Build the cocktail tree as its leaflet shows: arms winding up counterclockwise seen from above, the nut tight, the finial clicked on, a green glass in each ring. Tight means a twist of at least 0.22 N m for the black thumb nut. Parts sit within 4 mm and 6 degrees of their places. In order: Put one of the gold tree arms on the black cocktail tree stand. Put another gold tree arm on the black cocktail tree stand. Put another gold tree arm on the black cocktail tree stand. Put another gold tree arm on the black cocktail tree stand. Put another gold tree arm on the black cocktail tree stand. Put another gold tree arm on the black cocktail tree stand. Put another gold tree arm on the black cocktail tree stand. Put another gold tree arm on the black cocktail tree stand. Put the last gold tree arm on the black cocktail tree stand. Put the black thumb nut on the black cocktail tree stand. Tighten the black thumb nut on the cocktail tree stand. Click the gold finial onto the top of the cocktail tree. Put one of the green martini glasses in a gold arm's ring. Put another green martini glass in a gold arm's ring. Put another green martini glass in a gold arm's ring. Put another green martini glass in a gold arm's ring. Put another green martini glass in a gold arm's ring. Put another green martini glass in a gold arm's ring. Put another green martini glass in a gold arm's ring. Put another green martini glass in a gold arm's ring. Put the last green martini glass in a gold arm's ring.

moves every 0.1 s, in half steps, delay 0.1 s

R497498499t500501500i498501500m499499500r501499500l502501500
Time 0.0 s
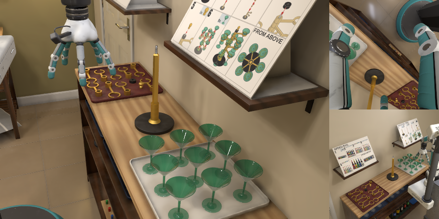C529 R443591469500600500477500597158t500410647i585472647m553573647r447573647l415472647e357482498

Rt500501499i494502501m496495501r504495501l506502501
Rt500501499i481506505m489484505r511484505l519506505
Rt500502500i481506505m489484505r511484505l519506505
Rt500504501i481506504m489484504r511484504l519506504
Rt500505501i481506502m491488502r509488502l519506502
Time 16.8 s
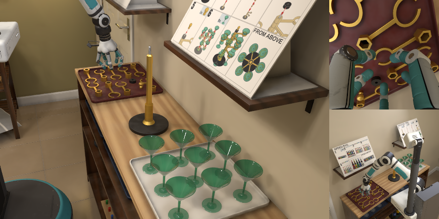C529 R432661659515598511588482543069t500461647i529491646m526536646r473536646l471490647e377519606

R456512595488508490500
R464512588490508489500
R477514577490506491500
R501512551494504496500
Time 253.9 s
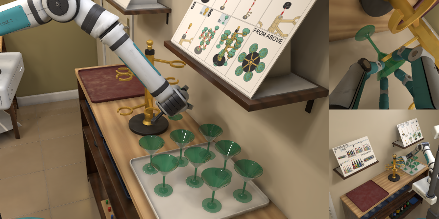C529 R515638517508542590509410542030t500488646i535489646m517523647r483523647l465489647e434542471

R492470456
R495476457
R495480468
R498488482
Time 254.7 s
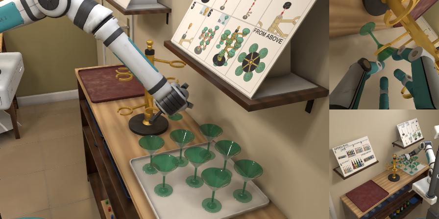C529 R514631507508542590509410542029t500488646i535489646m517523646r483523647l465489647e432539466

hold
Rt500491500m498497500r502497500
hold
hold
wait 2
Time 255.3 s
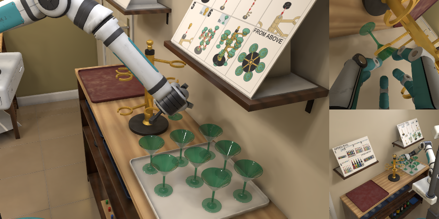C529 R514631507508542590509409542031t500480646i535489646m515521646r485520647l465489647e432539466

hold
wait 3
R499498481500506500500
R503500461499512498500
R506502434497518499500
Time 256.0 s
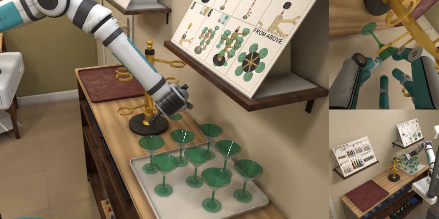C529 R514631504511542590510410541031t500479646i535489646m515520646r485520647l465489647e431538466

R509506414497522499500
R511506402499526498500
R512506398499528498500
R512504398498528501500
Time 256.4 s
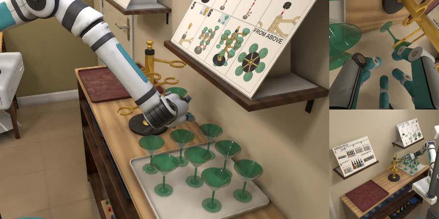C529 R517633485527543586516410540031t500479646i535489646m515520646r485520647l465489647e429537458

R512506400498528501500
R512506400497528499500
R512508400497528499500
R512510400497528499500
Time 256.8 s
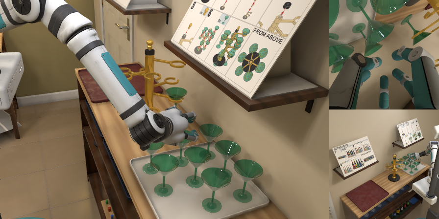C529 R520634462545544578524410537031t500479646i535489646m515520646r485520647l465489647e425538448

R512514400497528499500
R511516400497528499500
R507520402499528498500
R506524404499528498500
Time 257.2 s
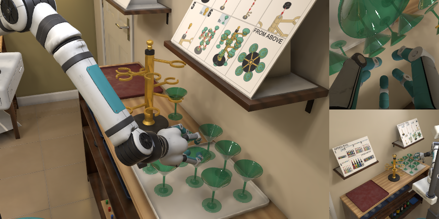C529 R524638439560545566531411532031t500479646i535489646m515520646r485520647l465489647e422541440

R504528407499528498500
R507530414501526496500
R509530431501524496500
R515526465499516498500
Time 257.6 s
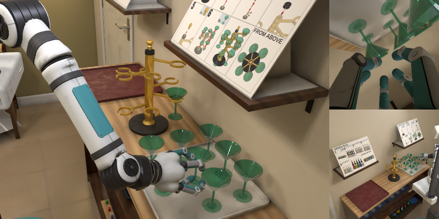C529 R526645419573543554535410525031t500479646i535489646m515520646r485520647l465489647e420548432

R519520495
R513512508
hold
hold
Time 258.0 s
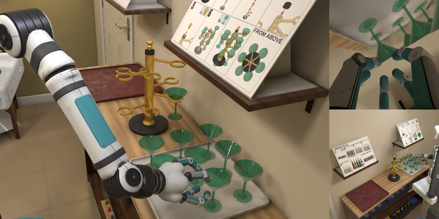C529 R529649416575543550536410524031t500479646i535489646m515520646r485520647l465489647e422554431

hold
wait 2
R497498503
R498498505
hold
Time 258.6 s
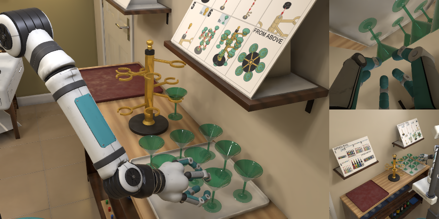C529 R529649416575543550536410524031t500479646i535489646m515520646r485520647l465489647e422553431

hold
hold
R503504509
R511514517502500499500
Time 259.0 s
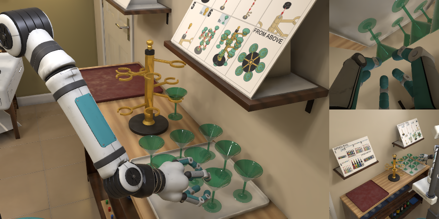C529 R529649417575543550536410524031t500479646i535489646m515520646r485520647l465489647e422553431

R516520520
R516520515
R511520513
R508516510499502498500
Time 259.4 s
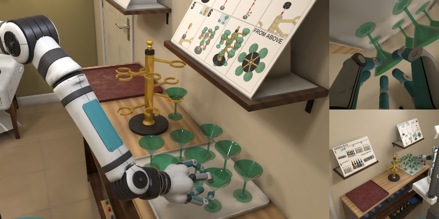C529 R533654421575542550536409523031t500479646i535489646m515520646r485520647l465489647e424558433

R505508507
hold
R498496501
hold
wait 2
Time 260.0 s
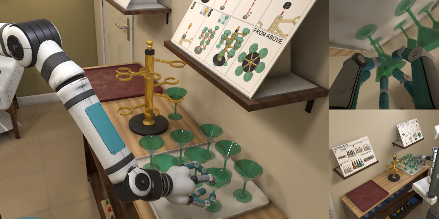C529 R534656421576542550535409523031t500479646i535489646m515520646r485520647l465489647e425560433

Rt500508499m497496500r503496500
hold
Rt500508499
Rt500508499m497496500r503496500
Rt500508499
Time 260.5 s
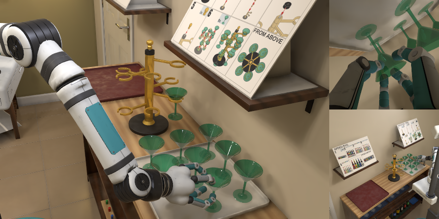C529 R534656421576542550535409523019t500488645i535489646m512517647r488516647l465489647e425560433

Rt500509497m498496500r503496500
Rt500507497m498496500r503496500
Rm498496500
Rt500506498m498496500r503496500
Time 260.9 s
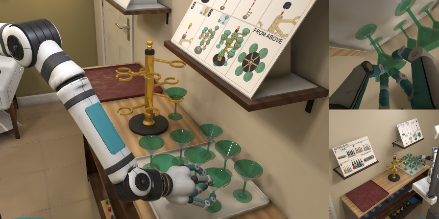C529 R534656421576542550535409523008t500496644i535489646m510514648r491513648l465489647e425560433

Rm498496500
Rm499495500r502496500
Rt500504497
R496494501r500495500
R496482499m500494499r501493498
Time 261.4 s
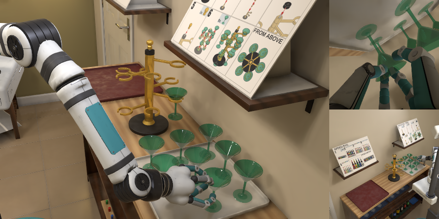C529 R534656421576542550535409523007t500497644i535489646m509513650r492513649l465489647e425560433

R493468498
R489464498
R484466497
R489478498
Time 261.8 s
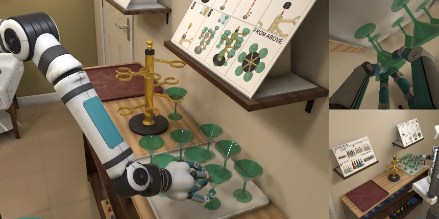C529 R533651421576542549535409523006t500496645i535489646m509512650r492511650l465489647e424555433

hold
hold
R490482502500498500500
R479460501498496501500
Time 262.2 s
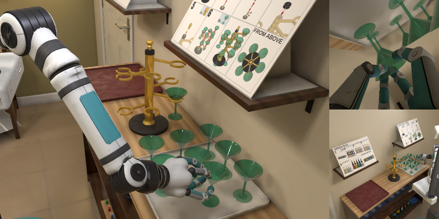C529 R532649420576542549535409523006t500496644i535489646m509512650r492511650l465489647e423553433

R467438502496494499500
R458424507496492499500
R452418515498490501500
R453422528498488501500
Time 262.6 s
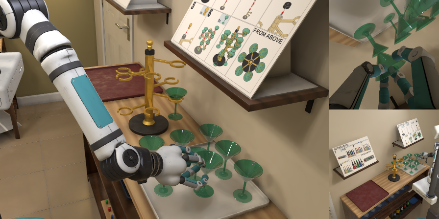C529 R526637421574543551534410526006t500496644i535489646m509512650r492511650l465489647e419541434

R454432544498486501500
R455444559502486499500
R461464574504488499500
R464480583504488501500
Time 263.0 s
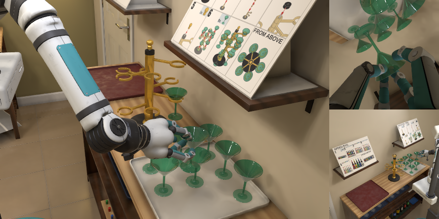C529 R516623430569544557532410530006t500496644i535489646m509512650r492511650l465489647e412527439

R464488588504488501500
R461492586504488499500
R461496585502490499500
R461500586502490499500
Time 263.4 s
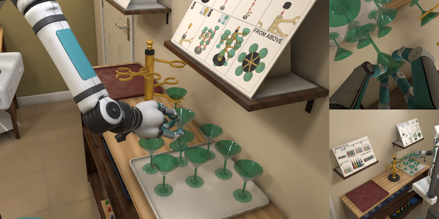C529 R508620448564542564530409530006t500496644i535489646m509512650r492511650l465489647e409519447

R459502587502490499500
R459506585500492500500
R459514581500490500500
R460522576501488502500
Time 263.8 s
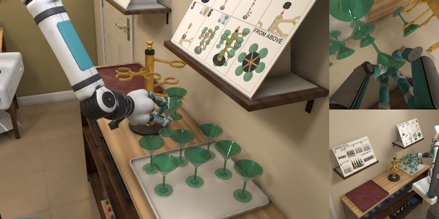C529 R500621468560542568528409531006t500496644i535489646m509512650r492511650l465489647e407513454

R462542560501484502500
R467558544500482500500
R475560530500482500500
R482548526500486500500
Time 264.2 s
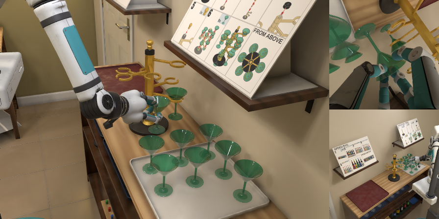C529 R492630482552542574525409534006t500496644i535489646m509512650r492511650l465489647e412516457

R487526528500492500500
R491506529
R494498519
hold
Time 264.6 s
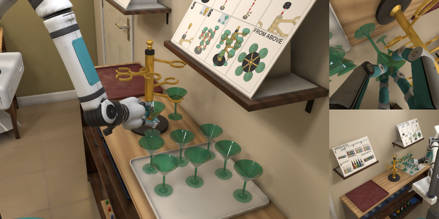C529 R489637488547542578522409536006t500496644i535489646m509512650r492511650l465489647e416520457

R498498501
hold
hold
hold
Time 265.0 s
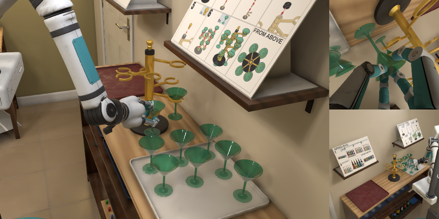C529 R489637489547542577522409536006t500496644i535489646m509512650r492511650l465489647e416520458

R497498499
R497498497
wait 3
R498496513502500499500
R497494527504500499500
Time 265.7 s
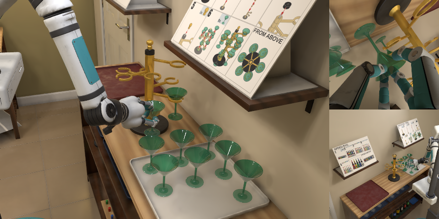C529 R489637489547542577523409536006t500496644i535489646m509512650r492511650l465489647e416520458

R495494534
R494496536
R493498539
R493502539
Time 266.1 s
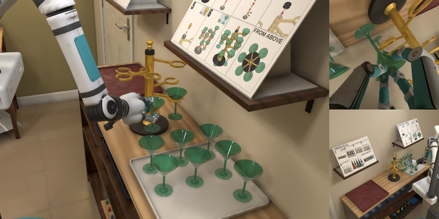C529 R489636495547541578522409535006t500496644i535489646m509512650r492511650l465489647e417519461

R493512528
R494522517
R496526506
R498522501
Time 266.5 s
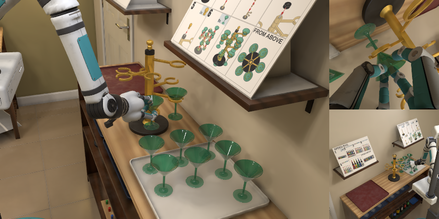C529 R488639502547541578522409535006t500496644i535489646m509512650r492511650l465489647e419520464

R497516499
R498512501498502501500
hold
hold
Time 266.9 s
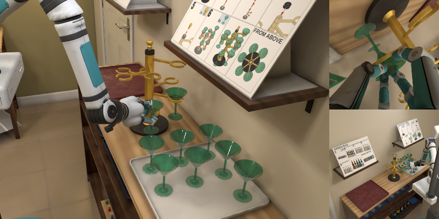C529 R488644502547542578523409535006t500496644i535489646m509512650r492511650l465489647e421523464

R497498499
hold
Rt500491502m503504500r497504500
Rt500493501
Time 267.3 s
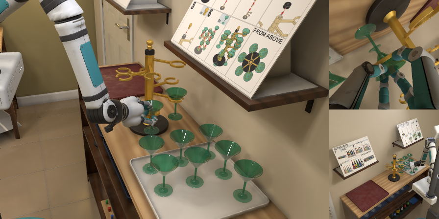C529 R488644502548542577523409535005t500496644i535489646m509512650r492511650l465489647e421523464

Rt500493501
Rt500495501m502504500r497504500
Rt500498501m502504500r497504500
Rm502504500
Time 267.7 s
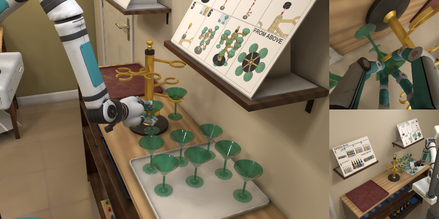C529 R488644502548542577523409535017t500488646i535489646m512516650r489515649l465489647e421523464

Rm502504500r497504500
Rt500501500m503504500r497504500
Rm503504500
Rr498504499
